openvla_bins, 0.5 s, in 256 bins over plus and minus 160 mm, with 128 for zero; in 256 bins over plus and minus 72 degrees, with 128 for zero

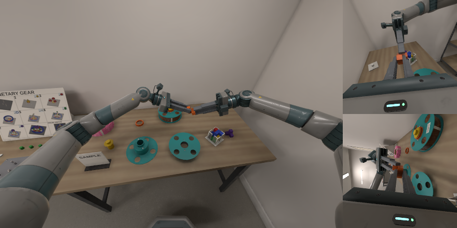R 140 -18 644, -95 24 21, 32 71 63, 19. L 96 -27 650, 93 27 24, 0 66 -75, 19. Base. Head 0 41. Camera 607, 0 -75 -66

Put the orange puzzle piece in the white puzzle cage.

128 128 128 128 128 128 26 128 128 128 128 129 128 67 128 128 128 128 128
